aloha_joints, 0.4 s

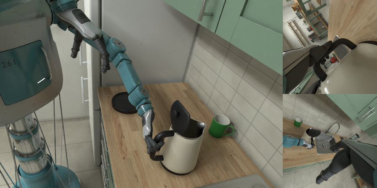R joints 112 11 -79 104 -104 101 -90, 410 22 446, 0 0 -100, 100 0 0, 96, tips 15 -12 123, 21 106 124, 4 106 125. L joints 53 31 -74 68 0 -2 -26, 661 153 138, 96 7 -27, -3 99 15, 0, tips 65 -96 79, 23 -71 99, 5 -57 90. Torso joints 488. Camera 767 -378 713, -34 75 -57, 87 48 11
[0.930, 0.548, -1.297, 1.185, 0.007, -0.038, -0.447, 0.00, 0.065, -0.096, 0.079, 0.023, -0.071, 0.099, 0.005, -0.057, 0.090, 1.952, 0.183, -1.381, 1.808, -1.822, 1.763, -1.569, 1.00, 0.015, -0.012, 0.123, 0.021, 0.106, 0.124, 0.004, 0.106, 0.125, 0.488]

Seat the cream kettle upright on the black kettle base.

[0.930, 0.541, -1.295, 1.183, 0.005, -0.042, -0.450, 0.00, 0.064, -0.096, 0.080, 0.022, -0.063, 0.094, 0.005, -0.053, 0.084, 1.953, 0.184, -1.380, 1.811, -1.822, 1.764, -1.568, 1.00, 0.015, -0.012, 0.123, 0.021, 0.106, 0.124, 0.004, 0.106, 0.125, 0.488]
